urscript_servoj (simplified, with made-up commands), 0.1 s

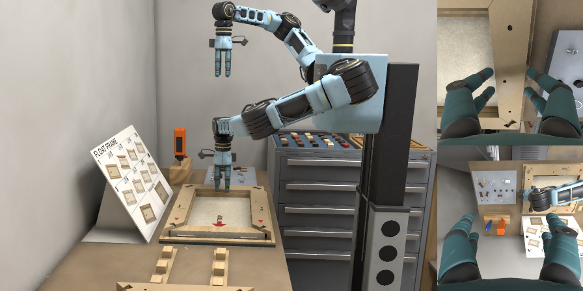R joints -27 134 49 99 -50 95 129, 431 -245 433, 0 0 -100, 0 100 0, 112, tips 19 -66 131, 19 66 131, -19 66 131, -19 -66 131. L joints 63 -13 -91 56 -115 80 -19, 422 -128 29, -1 1 -100, -1 -100 -1, 53, tips 19 34 131, 19 -35 131, -19 -35 131, -19 34 131. Torso joints 806. Base. Camera 365 1299 503, 5 -97 -22, -100 -5 1
right: servoj([-0.4661, 2.3461, 0.8503, 1.7248, -0.8664, 1.6536, 2.2561])
right: rq_move(0)
right: set_thumb([0.019, -0.066, 0.131])
right: set_index([0.019, 0.066, 0.131])
right: set_middle([-0.019, 0.066, 0.131])
right: set_ring([-0.019, -0.066, 0.131])
left: servoj([1.1009, -0.2313, -1.5881, 0.9699, -1.9999, 1.3989, -0.3349])
left: rq_move(135)
left: set_thumb([0.019, 0.034, 0.131])
left: set_index([0.019, -0.035, 0.131])
left: set_middle([-0.019, -0.035, 0.131])
left: set_ring([-0.019, 0.034, 0.131])
set_torso([0.806])
set_base([0.000, 0.000, 0.0000])

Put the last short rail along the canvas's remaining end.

right: servoj([-0.4670, 2.3493, 0.8513, 1.7240, -0.8652, 1.6531, 2.2577])
left: servoj([1.1403, -0.0596, -1.5656, 1.2100, -1.9799, 1.4560, -0.2855])
left: set_index([0.019, -0.034, 0.131])
left: set_ring([-0.019, 0.035, 0.132])
set_base([0.000, 0.000, 0.0002])
